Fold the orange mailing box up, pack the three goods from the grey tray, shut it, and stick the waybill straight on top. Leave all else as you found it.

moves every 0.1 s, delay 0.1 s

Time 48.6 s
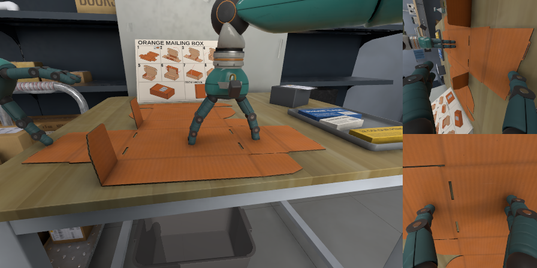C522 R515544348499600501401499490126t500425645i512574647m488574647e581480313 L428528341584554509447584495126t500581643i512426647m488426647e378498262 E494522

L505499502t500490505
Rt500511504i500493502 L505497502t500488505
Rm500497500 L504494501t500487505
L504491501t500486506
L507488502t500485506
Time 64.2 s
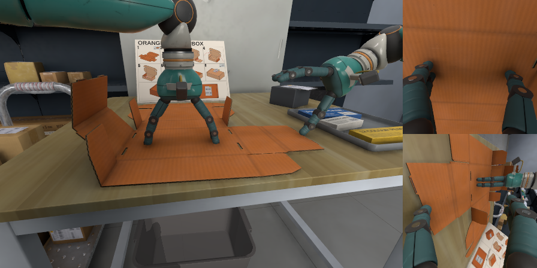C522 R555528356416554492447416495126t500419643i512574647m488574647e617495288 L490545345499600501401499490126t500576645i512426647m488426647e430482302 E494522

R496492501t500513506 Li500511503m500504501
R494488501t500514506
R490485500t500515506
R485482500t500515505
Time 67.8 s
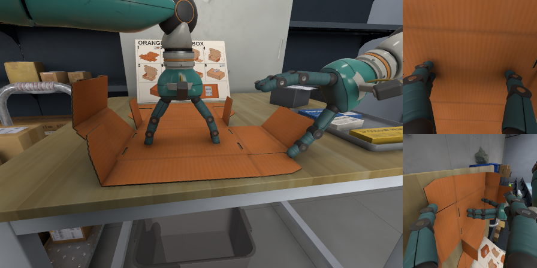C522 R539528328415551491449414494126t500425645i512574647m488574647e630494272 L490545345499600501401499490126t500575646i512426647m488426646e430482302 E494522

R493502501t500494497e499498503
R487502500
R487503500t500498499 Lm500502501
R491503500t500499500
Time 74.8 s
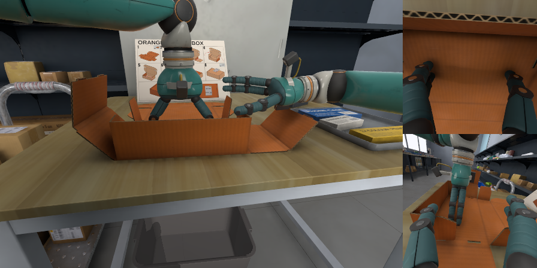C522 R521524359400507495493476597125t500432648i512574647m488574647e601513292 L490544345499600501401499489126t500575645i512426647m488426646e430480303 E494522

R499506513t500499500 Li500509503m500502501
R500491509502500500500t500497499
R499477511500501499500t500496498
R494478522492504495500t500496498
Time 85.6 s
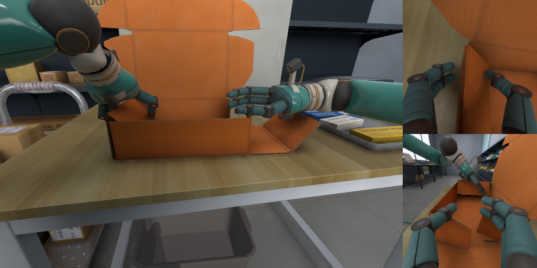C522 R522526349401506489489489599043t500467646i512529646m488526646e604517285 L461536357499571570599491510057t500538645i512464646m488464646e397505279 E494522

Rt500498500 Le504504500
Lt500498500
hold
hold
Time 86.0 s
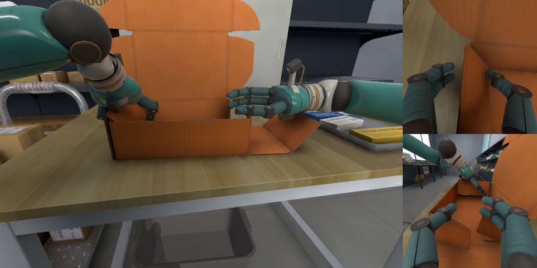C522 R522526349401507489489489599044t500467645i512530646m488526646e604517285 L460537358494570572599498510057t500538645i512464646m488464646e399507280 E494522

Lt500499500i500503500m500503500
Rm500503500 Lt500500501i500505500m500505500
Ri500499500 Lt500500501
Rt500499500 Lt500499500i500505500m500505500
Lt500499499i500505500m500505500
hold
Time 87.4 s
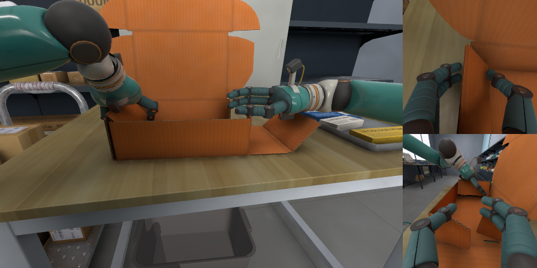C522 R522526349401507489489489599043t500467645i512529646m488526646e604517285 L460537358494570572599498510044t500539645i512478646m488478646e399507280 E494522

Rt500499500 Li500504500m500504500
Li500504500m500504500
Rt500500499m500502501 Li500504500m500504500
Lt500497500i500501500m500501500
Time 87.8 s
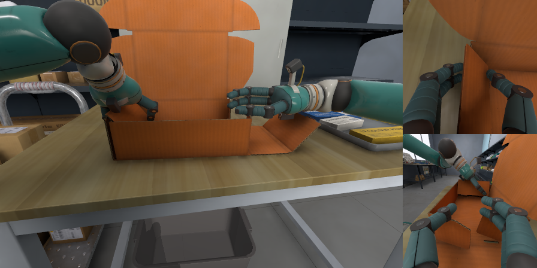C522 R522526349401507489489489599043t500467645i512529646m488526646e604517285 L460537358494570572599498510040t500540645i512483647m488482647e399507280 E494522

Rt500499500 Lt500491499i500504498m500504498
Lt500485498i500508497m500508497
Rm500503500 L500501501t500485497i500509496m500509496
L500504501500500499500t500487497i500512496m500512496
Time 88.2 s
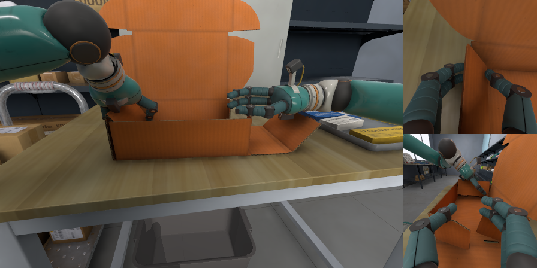C522 R522526349401507489489489599043t500467645i512529646m488526646e604517285 L459537358494570572599498510033t500534645i512484646m488484646e399507280 E494522

L501507501t500491498i500512496m500513496e502510495
L501510500500500499500i500511497m500512497e503514493
L502512500t500492499e504514494
L503513500e505514494
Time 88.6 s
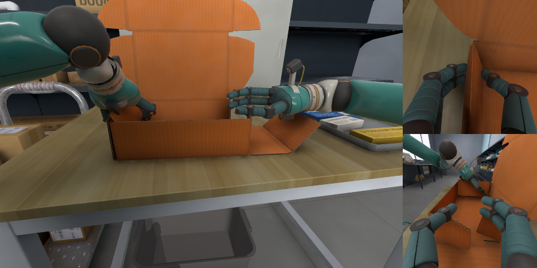C522 R522526349401507489489489599043t500468645i512529646m488526646e604517285 L459538358494569572599497511022t500528644i512489644m488488645e400511278 E494522

L503515500t500492498i500508498m500509497e505514494
Rt500498500 L503517500e505514494
L503519500499501502500m500509497e506514494
L503520500500501504500
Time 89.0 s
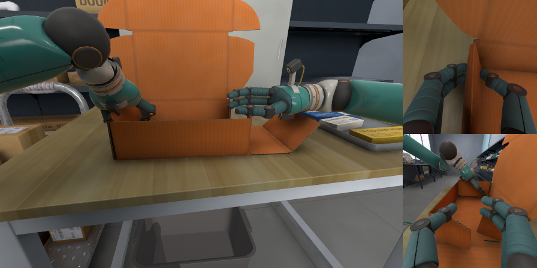C522 R522526349401507489489489599042t500468645i512529646m488526646e604517286 L459539358494570571599497511020t500525643i512489645m488487645e402514278 E494522

Rt500497501 L503520500500501504500
Rt500498501 L503521500501501506500
L503522500501501507500
L502523500501501507500
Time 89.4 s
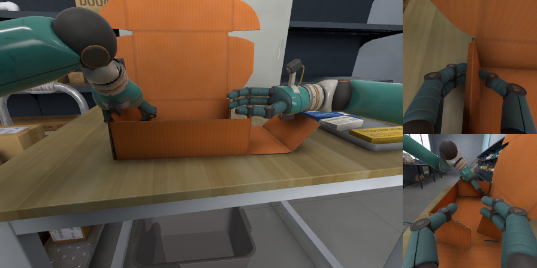C522 R522526349401507489489489599043t500468645i512529646m488526646e604517286 L459539358489571570599504511018t500523643i512488646m488488645e405514280 E494522

L503523501502500508500
L503524501503500509500t500498500
L503523501504501509500
Rt500497500 L503519501504502506500
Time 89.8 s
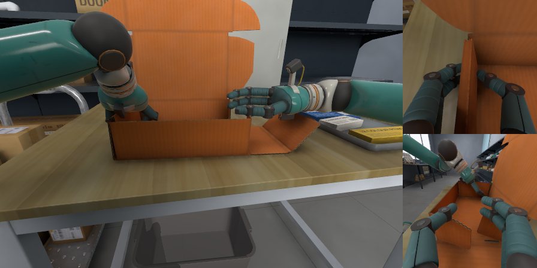C522 R522526349401507489489489599043t500468645i512529646m488526646e604517286 L459542358481571567598516511017t500520642i512485647m488487646e409514282 E494522

Ri500501500
Rm500503501 L501511501
Rt500499500
Rt500501500i500498500m500501500
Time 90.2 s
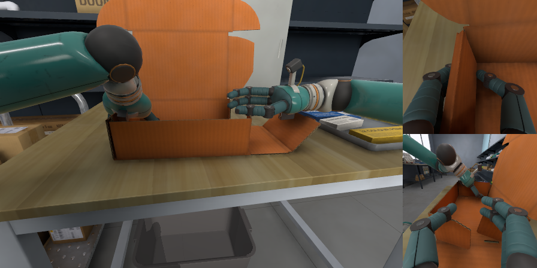C522 R522526349401507489489489599044t500467645i512529646m488526646e604517285 L459543358478570568597520511017t500520642i512485647m488487645e409514282 E494522

hold
Li500510497m500507498
Rt500499500m500502500 Li500504499m500503499
Rt500498500i500501500 L501512501503502498500t500501500i500499500m500499500
Lt500502500i500498500m500498500
Rm500503501 Lt500504501i500498500m500498500
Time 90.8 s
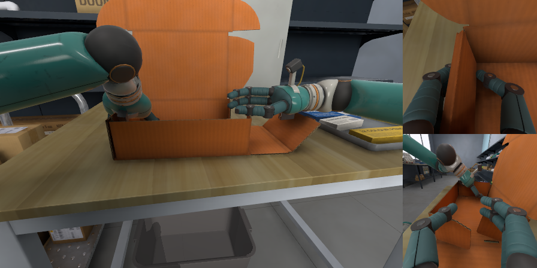C522 R522526349401507489489489599042t500468645i512528646m488526646e604517285 L460543358479570568598519511018t500520642i512483647m488486646e409514282 E494522

Rt500498500 L500513501503501499500
Ri500501500 L499513501503500498500t500503501
Rt500497500 L499514501i500501499
L499512501503500498500t500504500
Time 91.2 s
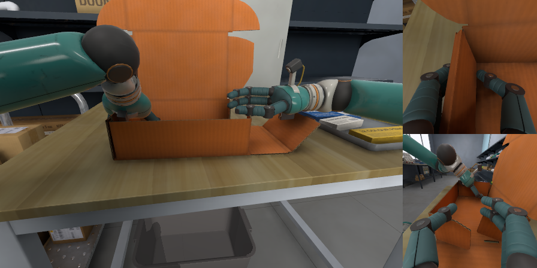C522 R522526349401507489489489599043t500467645i512529646m488527646e604517285 L460543358481570569598517510021t500521642i512481647m488483646e408515281 E494522

Rt500498500 L498498501503501495500i500502499m500502499e490500494
Rt500501500i500498500m500501500 L497480501503500491500
Rt500503500i500497500m500499500 L497462500502500490500i500503499e488487501
L499453497497501490500t500505503m500502499e492481508
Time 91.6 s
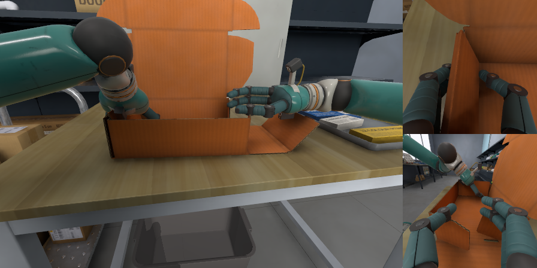C522 R522526349401506489489489599043t500467645i512528646m488525646e604517285 L459538358486572568599509512031t500526643i512477648m488478647e406512281 E494522

Rm500502500 L501452496492502491500t500500502i500511497m500511497e497477513
Rt500499500i500501500 L502456495489502493500t500493500i500517495m500519495e501476515
Rm500505501 L501472497492502496500t500486497m500518495
Rt500497500i500502500 L501489499t500487496i500506498m500512496
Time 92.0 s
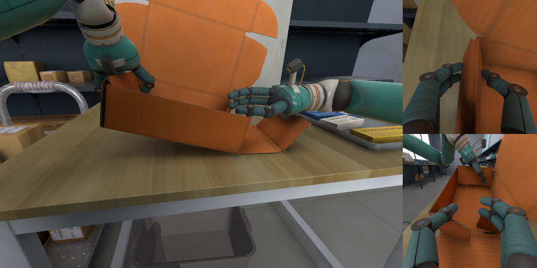C522 R522526349401507489489489599039t500469645i512527646m488523645e604517285 L460520356493580560599501511026t500526645i512485646m488481646e406503287 E494522

Rm500506501 Lt500493498i500501500m500508498
Lt500498500i500500501m500506499
Rt500498500i500501500 Lt500501501i500499502m500504500
Lt500502501i500501500m500503499
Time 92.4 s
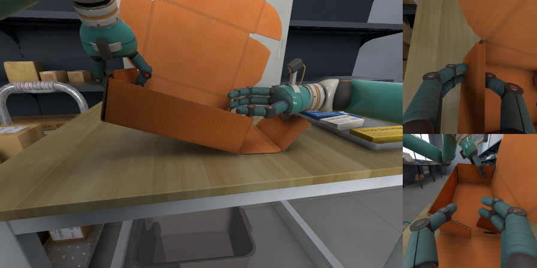C522 R522526349401507489489489599042t500467645i512528646m488524645e604517285 L460519356494581559599500510018t500520643i512487646m488484646e406503287 E494522

Lt500502501i500501500m500503499
Rt500501500i500499500m500504501 Lt500502501i500501500
Rt500504500i500497500m500502501 Lt500502500i500499500m500503499
Rt500505500m500501501 Lt500501500
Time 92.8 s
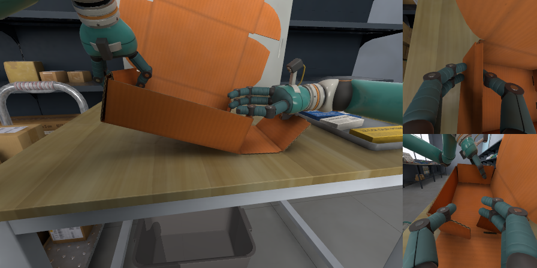C522 R522526349401507489489489599043t500466645i512529646m488524645e604517285 L460519356494581559599500510022t500523645i512486646m488482647e406503287 E494522

Rt500503500 Lt500501500m500503500
Rt500501500m500503501
Rt500498500i500501500m500505501 Lm500503499
Rt500497500i500502500
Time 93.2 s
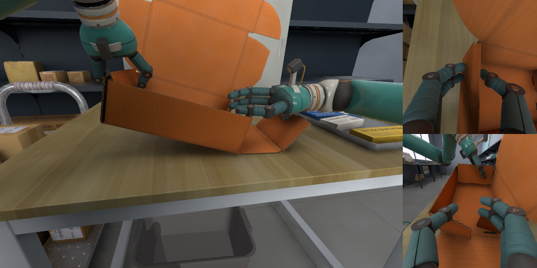C522 R522526349401507489489489599038t500470645i512526646m488523645e604517285 L460519356494581559599500510026t500526645i512485647m488481648e406503287 E494522

Rm500506501
Rt500497501i500502500
hold
L500502501m500504499
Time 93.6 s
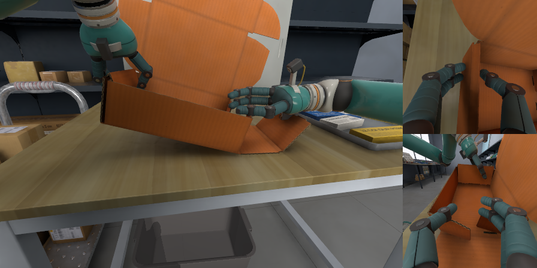C522 R522526349401507489489489599041t500467645i512528646m488524645e604517285 L460519356494581559599500510026t500526645i512484647m488481647e406503287 E494522

Ri500501500 L500510502502500500500t500494499i500505499m500507498
L500519503506500500500t500488496i500509497m500511496
Rt500499500m500505501 L500525503508500501500t500483494i500513495m500516494
L501526503508500501500t500483493i500515494m500519493
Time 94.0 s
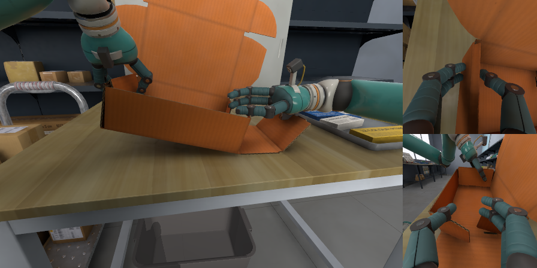C522 R522526349401507489489489599043t500466646i512529646m488525646e605517285 L459522357494578562599500510023t500523645i512485647m488481647e405505285 E494522

Rm500503501 L503526503508500500500t500487495i500516493m500519493
Rt500501500i500499500 L504525502507501500500t500493497e496514487
L503521501505501499500t500491497i500515494m500517494e496510490
Rt500499500 L502516500t500490497e498507493
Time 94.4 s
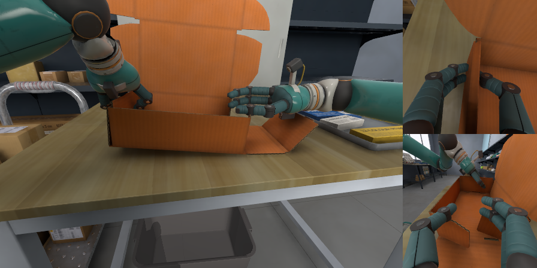C522 R522526349401507489489490599042t500467645i512529646m488525646e604517285 L459534358493570571599500510007t500513641i512491645m488489645e403513278 E494522

L502510499500500498500m500515495
Rt500497500i500501500m500503500 Lt500488495i500516493m500515494
L502501500
Rm500503500 Lt500488495
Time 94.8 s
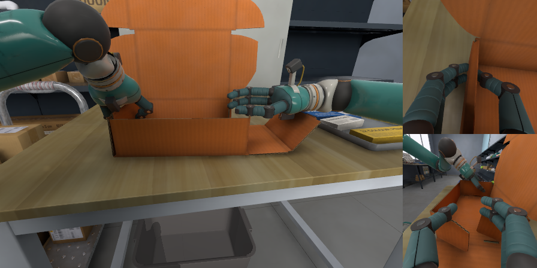C522 R522526349401507489489490599042t500468645i512528646m488526646e604517285 L459537358494570571599498511006t500514642i512492646m488489646e403514277 E494522

hold
hold
Rt500499500i500499500m500500501
Rt500501500i500498500m500499500 L502503500
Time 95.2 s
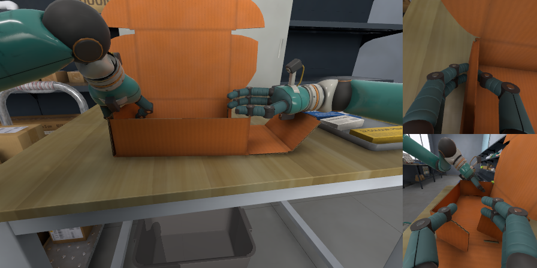C522 R522526349401507490489490599044t500468645i512529646m488528646e604517285 L459537358494570571599498511006t500514642i512492646m488489646e403514277 E494522

L502506500t500490496i500514493m500514495
Rt500499500 L502509499m500513495
Rt500497500i500501500m500501500 L502512499
L502514499499501501500t500491497i500513494
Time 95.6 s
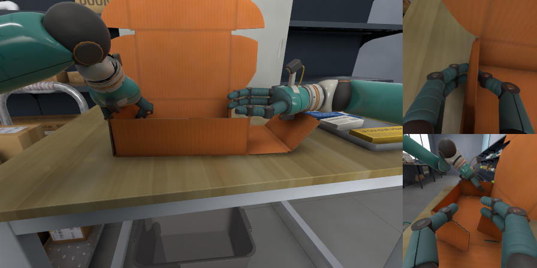C522 R522526349401507490489490599040t500470645i512527646m488527646e604517285 L459537358494569572599498511006t500514642i512492646m488490646e403515277 E494522

L502516499m500512496
Rt500496501 L502517500498500502500i500511495m500512495
Ri500501500 L503516500498500503500
Rm500501500 L503516500
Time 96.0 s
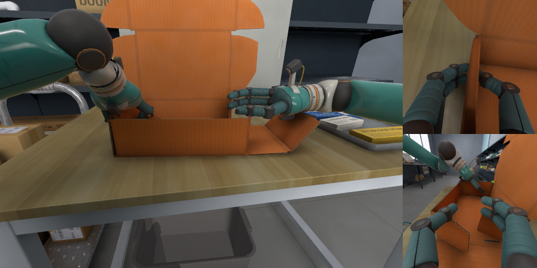C522 R522526349401507490489490599043t500468645i512528646m488528646e604517286 L459539358492569572599500511006t500514643i512492645m488490646e403516277 E494522

hold
hold
hold
L502516501499500502500t500491497i500511496
Rt500498500 L502518502t500492497m500511496
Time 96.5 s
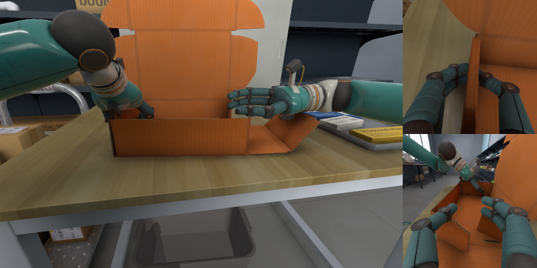C522 R522526349401507490489490599043t500468645i512529646m488528646e604517286 L459539358492569572599501510007t500514643i512492645m488490646e404515277 E494522

L502519502499500502500i500510496
Ri500499500 L502520503499500502500t500493497
Rt500498500 L502521503499500502500i500510496m500510496
L502522504500500502500
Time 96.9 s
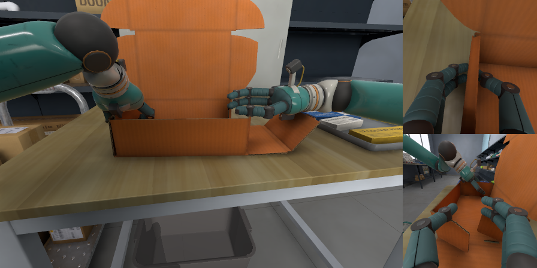C522 R522526349401507490489490599043t500468645i512529646m488528646e604517286 L459540359490570571599503510007t500514643i512491646m488490646e404515278 E494522

Lt500493498
hold
Ri500501500
Rt500497500
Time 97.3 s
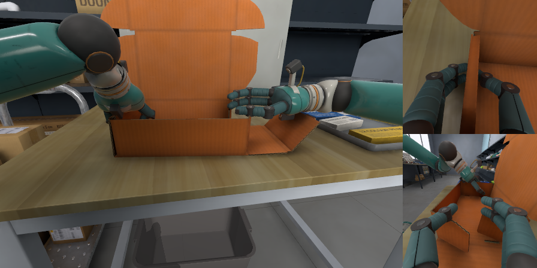C522 R522526349401507490489489599043t500469645i512529646m488528646e604517286 L459540359490570571599504510007t500514643i512490646m488489646e405515279 E494522

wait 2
Rt500498501i500499500 Lt500497499i500505498m500505498
Rt500499501i500498500m500499500 Lt500501500i500501500m500501500
Rt500500501m500498500 Lt500502500i500499500m500499500
Rt500499500m500499500 Lt500503500i500498500m500498500
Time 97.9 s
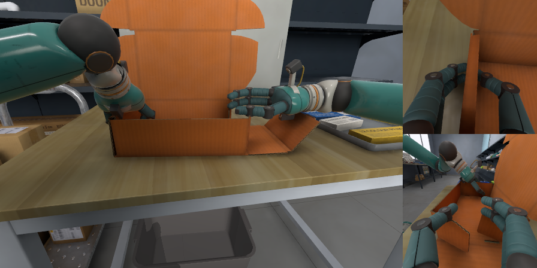C522 R522526349401507490489490599041t500469645i512528646m488528646e604517286 L459541359491571570599504509011t500515643i512488646m488487647e405515279 E494522

Rt500498500 L500519505502499502500t500504500i500497499m500497499
Rt500497500i500501500m500501500 Lt500509501i500489500m500489500
Rt500496500 Lt500514502i500483500m500484500
Rm500502500 Lt500511502
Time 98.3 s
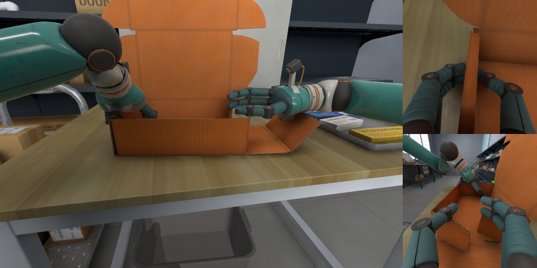C522 R522526349401507490489490599041t500469645i512528646m488527646e604517286 L460541359491572568600504508023t500521644i512482646m488481646e405515279 E494522

Ri500501500 Lm500492500
Ri500501500
hold
Lt500501500
Rt500499500i500499500m500499500
Rt500500501i500498500
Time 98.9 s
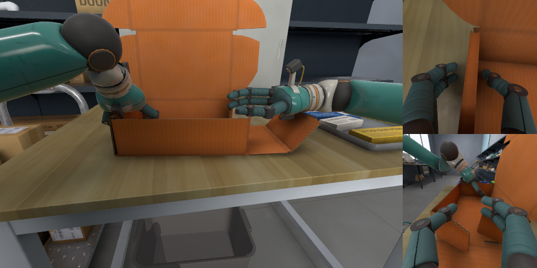C522 R522526349401507490489490599043t500468645i512529646m488528646e604517286 L460541359491573568600504508043t500530645i512470646m488470647e405515279 E494522

Rt500501500 L499514502
Rt500499500 L499503502e499501499
Rt500498500i500501500 L499489503e499495503
Rt500497500m500501500 L499471503501500500500e499487509
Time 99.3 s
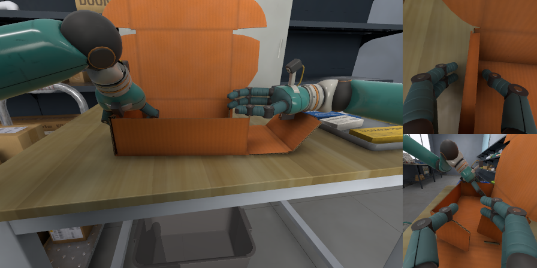C522 R522526349401507489489490599040t500470645i512527646m488527646e604517285 L460540359490573568599505509044t500531645i512470646m488470647e405514279 E494522

Rt500497500 L499457503495501497500e500478514
Rt500497500i500501500 L499452502491502496500e502473518
Rm500501500 L500454503490503496500e504472518
L501471502493502497500
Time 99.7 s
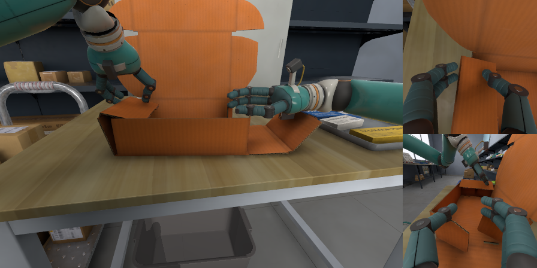C522 R522526349401507490489489599043t500468645i512528646m488528646e604517285 L460523360495578562600502506044t500531645i512470646m488470647e405506285 E494522

Rt500499500i500499500 L501489501
Rt500501500i500498500m500498500
Rt500502500i500497499m500497500
hold
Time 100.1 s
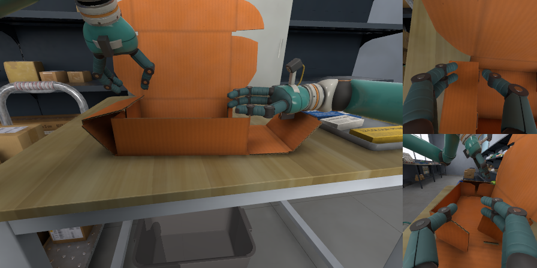C522 R522526349401507490489489599042t500469645i512527646m488528646e604517285 L460517360497581559600500505044t500531645i512470646m488470647e406501288 E494522

Rt500500501i500499500m500499500
Rt500498500i500501500m500501500
Rt500497500i500502500m500502500
Rt500496500i500502500
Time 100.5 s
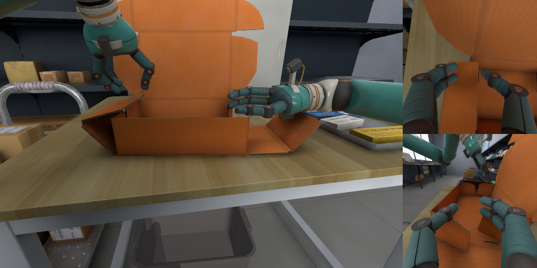C522 R522526349401507490489489599039t500470645i512526646m488526646e604517285 L460518360497581559600500505044t500531645i512470646m488470647e406501288 E494522

Rm500503501 L499501500
Ri500502501
L500501500
Rm500501500
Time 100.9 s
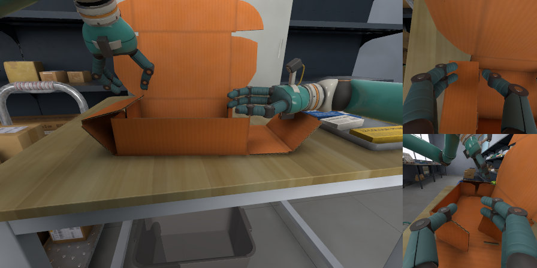C522 R522526349401507489489489599043t500468645i512529647m488528647e604517285 L460518360497581559600500505044t500531645i512470646m488470647e406501287 E494522

Ri500499500
L493500500499501492500t500506500i500494500m500494500
Rt500499501 L481499500497502479500
L471498499496502469500
L468498498496502466500
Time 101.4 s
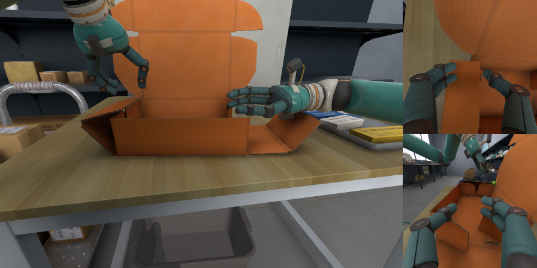C522 R522526349401506489489489599043t500467645i512528647m488527646e604517285 L456517359509582557599486504051t500535645i512466646m488467647e401504283 E494522

Rt500498500 L471501498497503466500
Ri500501500 L477507498498503466500
L484515498499502467500
Rm500502500 L489522498499501468500
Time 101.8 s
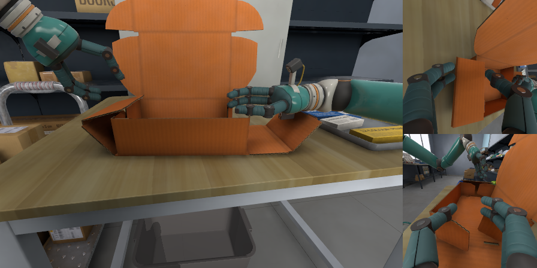C522 R522526349401507489489489599043t500468645i512528647m488527646e604517285 L445518358554566552576435502056t500537645i512464646m488464646e392517265 E494522

Rt500498500 L498524499500501474500
L512522501500500482500
Rm500501500 L520512501500500489500
Rt500499500i500499500 L519498501500500495500
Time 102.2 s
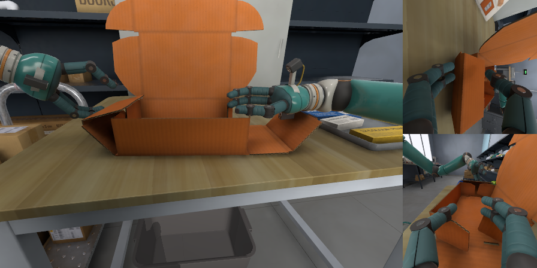C522 R522526349401507489489489599044t500467645i512529647m488528646e604517285 L447527357574544551550413502056t500537645i512464646m488464646e399528259 E494522

Rt500501500i500498500m500499500 L520491502500500505500
L527490505501498520500
L531493507502497529500
Rt500499500m500501500 L530497508503496530500
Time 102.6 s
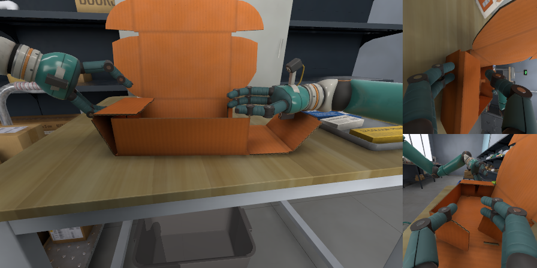C522 R522526349401507489489489599042t500469645i512528647m488527646e604517285 L457524359565554553563422502056t500537645i512464646m488463647e399523266 E494522

Rt500498500i500501500 L523503507504495528500
Rt500497500 L513510504504496525500
L505515501504497523500m500502500
Ri500501500m500502501 L502518500506497521500
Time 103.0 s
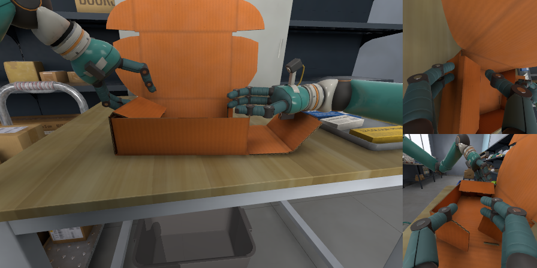C522 R522526349401507489489489599042t500468645i512528647m488527646e604517285 L464526361536572559588453503057t500537645i512464646m488463647e403518274 E494522

Ri500501500 L500519500507497520500
Rt500497501 L497520500507498521500m500502500e503499503
L495517501506498522500m500502500e503497504
L493513504506499520500m500501500e504497505
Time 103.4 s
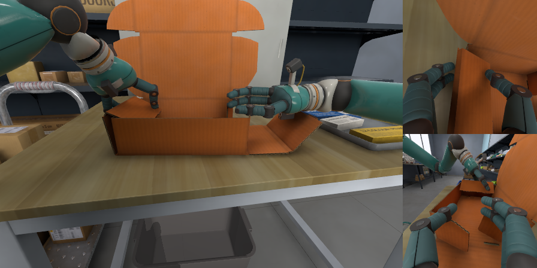C522 R522526349401507489489489599044t500467645i512529647m488528647e604517285 L462534361511572568598482503056t500538645i512464646m488464647e404518276 E494522

Rm500502500 L495508505505499514500m500499500e503498504
L497504504m500499500e501499502
Lt500499500
hold
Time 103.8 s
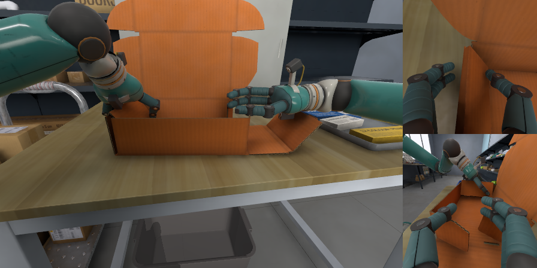C522 R522526349401507489489489599044t500467645i512529647m488527646e604517285 L460536363499569572600498504057t500538645i512464646m488464647e405517277 E494522

hold
Ri500501500 Lt500500501i500505500m500505500
hold
Lt500500501m500505500
Rt500498500 Lt500500499i500505500m500505500
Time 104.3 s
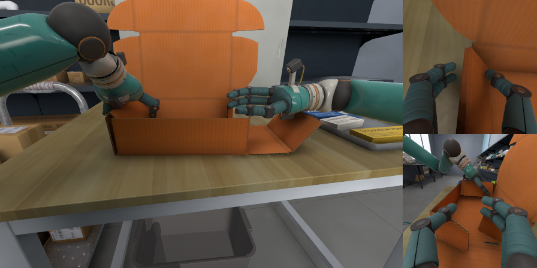C522 R522526349401507489489489599044t500467645i512529647m488527646e604517285 L460536363499569572600498504053t500538646i512468646m488468647e405517277 E494522

Rt500499500i500499500 Lt500500499i500505500m500505500
Rm500501500 Lm500505500
Li500504500m500505500
Li500504500m500505500
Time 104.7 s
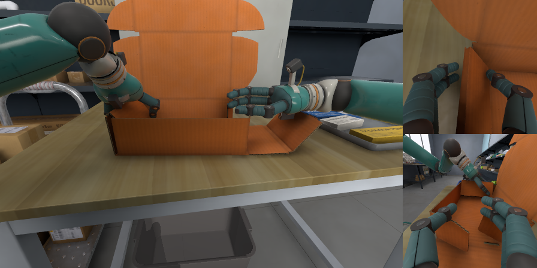C522 R522526349401507489489489599044t500467645i512529647m488527646e604517285 L460536363499569572600498504049t500539645i512473646m488474647e405517277 E494522

Li500504500m500505500
Rt500498500m500502500 Li500504500m500505500
Li500504500m500505500
Ri500501500 Li500504500m500505500
